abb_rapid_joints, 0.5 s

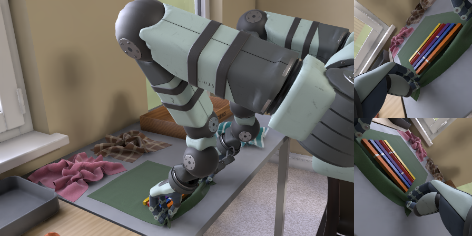R joints 109 0 48 121 63 39 29, 426 -48 753, 4 0 -100, 100 1 4, 0, tips 13 36 102, 19 45 104, 4 44 104, -10 42 102. L joints 117 12 32 130 43 44 14, 422 138 754, 2 0 -100, -100 0 -2, 0, tips 14 -37 102, 20 -47 105, 4 -44 103, -10 -42 102. Torso joints 645. Base. Camera 13 657 1223, 55 -77 -33, -82 -57 -4
T_ROB_R: MoveAbsJ [108.5,-0.1,48.1,121.3,63.4,39.3,29.5], vmax, fine, tool0;
T_ROB_R: g_MoveTo 0.0;
T_ROB_R: Set_thumb [13.2,35.7,102.3];
T_ROB_R: Set_index [19.3,45.5,104.4];
T_ROB_R: Set_middle [4.2,44.1,103.8];
T_ROB_R: Set_ring [-10.5,42.0,102.5];
T_ROB_L: MoveAbsJ [116.7,12.2,32.3,130.5,43.4,44.3,14.4], vmax, fine, tool0;
T_ROB_L: g_MoveTo 0.0;
T_ROB_L: Set_thumb [14.2,-37.4,102.3];
T_ROB_L: Set_index [19.6,-46.9,105.0];
T_ROB_L: Set_middle [4.0,-43.7,103.1];
T_ROB_L: Set_ring [-10.3,-42.0,102.3];
Set_torso [644.9];
Set_base [0.0,0.0,0.0];

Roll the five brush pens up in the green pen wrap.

T_ROB_R: MoveAbsJ [111.7,3.7,50.3,120.6,60.4,32.6,23.0], vmax, fine, tool0;
T_ROB_R: g_MoveTo 0.4;
T_ROB_R: Set_thumb [14.8,52.4,94.2];
T_ROB_R: Set_index [17.1,34.2,99.4];
T_ROB_R: Set_middle [3.5,40.8,101.7];
T_ROB_R: Set_ring [-10.5,41.5,102.5];
T_ROB_L: MoveAbsJ [120.6,14.1,33.4,130.2,42.5,38.0,11.5], vmax, fine, tool0;
T_ROB_L: Set_thumb [16.6,-59.4,90.2];
T_ROB_L: Set_index [16.5,-30.8,97.7];
T_ROB_L: Set_middle [3.5,-40.2,101.0];
T_ROB_L: Set_ring [-10.3,-42.4,102.3];
